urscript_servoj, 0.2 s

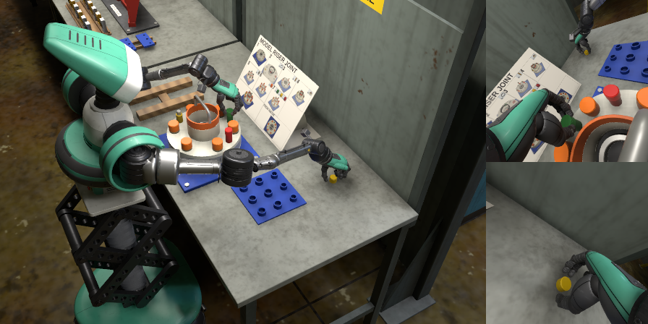R joints 90 30 -105 43 77 -40 35, 728 -305 841, 0 -2 -100, 99 -16 1, 42, tips 14 18 124, 24 75 125, 6 74 125, -10 40 66, -22 39 59. L joints 57 35 -44 117 49 -87 27, 494 62 984, 1 0 -100, -86 51 -1, 16, tips 15 -32 124, 23 -60 124, 6 -66 124, -10 -43 56, -22 -42 51. Torso joints 248. Base. Camera -206 -1309 2220, 35 63 -70, 87 -49 -1
servoj([1.5672, 0.5211, -1.8265, 0.7573, 1.3466, -0.7033, 0.6055]) # right
rq_move(145) # right
set_thumb([0.014, 0.018, 0.124]) # right
set_index([0.024, 0.075, 0.125]) # right
set_middle([0.006, 0.074, 0.125]) # right
set_ring([-0.010, 0.040, 0.066]) # right
set_little([-0.022, 0.039, 0.059]) # right
servoj([1.0000, 0.6107, -0.7683, 2.0338, 0.8486, -1.5232, 0.4671]) # left
rq_move(212) # left
set_thumb([0.015, -0.032, 0.124]) # left
set_index([0.023, -0.060, 0.124]) # left
set_middle([0.006, -0.066, 0.124]) # left
set_ring([-0.010, -0.043, 0.056]) # left
set_little([-0.022, -0.042, 0.051]) # left
set_torso([0.248])
set_base([0.000, 0.000, 0.0000])

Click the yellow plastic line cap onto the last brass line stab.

servoj([1.5643, 0.5188, -1.8256, 0.7527, 1.3472, -0.7017, 0.6035]) # right
rq_move(167) # right
set_thumb([0.015, 0.025, 0.124]) # right
set_index([0.024, 0.069, 0.125]) # right
set_middle([0.006, 0.068, 0.125]) # right
set_little([-0.021, 0.039, 0.059]) # right
servoj([1.0020, 0.6098, -0.7684, 2.0296, 0.8501, -1.5270, 0.4671]) # left
rq_move(251) # left
set_thumb([0.016, -0.044, 0.121]) # left
set_index([0.022, -0.056, 0.123]) # left
set_middle([0.006, -0.059, 0.122]) # left
set_base([0.000, 0.000, 0.0001])
